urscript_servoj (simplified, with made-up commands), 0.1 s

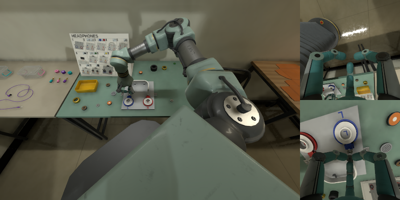R joints 95 40 -115 101 -113 81 -148, 496 -219 59, 0 0 -100, 100 10 0, 14, tips 0 -16 133, 13 7 133, -14 7 132. L joints 74 80 -60 135 -127 127 74, 314 370 199, 0 0 -100, 42 91 0, 22, tips 0 19 133, 17 -10 132, -17 -9 133. Torso joints 361. Base. Head -41 55. Camera 79 -46 584, 42 -37 -82, -66 -75 0
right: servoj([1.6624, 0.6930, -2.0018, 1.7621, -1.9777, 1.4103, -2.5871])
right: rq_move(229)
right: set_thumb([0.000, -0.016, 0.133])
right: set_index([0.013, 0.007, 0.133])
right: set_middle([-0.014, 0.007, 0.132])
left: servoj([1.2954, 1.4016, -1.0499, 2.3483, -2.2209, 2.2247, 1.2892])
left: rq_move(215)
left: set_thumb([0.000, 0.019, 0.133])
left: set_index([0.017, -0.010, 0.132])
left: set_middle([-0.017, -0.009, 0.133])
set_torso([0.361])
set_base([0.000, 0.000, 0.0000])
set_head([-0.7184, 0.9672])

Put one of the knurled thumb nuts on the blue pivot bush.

right: servoj([1.6394, 0.6881, -2.0045, 1.7541, -1.9896, 1.3918, -2.5752])
right: rq_move(254)
right: set_thumb([0.000, -0.009, 0.128])
right: set_index([0.010, 0.003, 0.130])
right: set_middle([-0.009, 0.002, 0.128])
left: set_thumb([0.000, 0.018, 0.133])
left: set_middle([-0.016, -0.009, 0.133])
set_base([0.000, 0.000, -0.0002])
set_head([-0.7163, 0.9672])
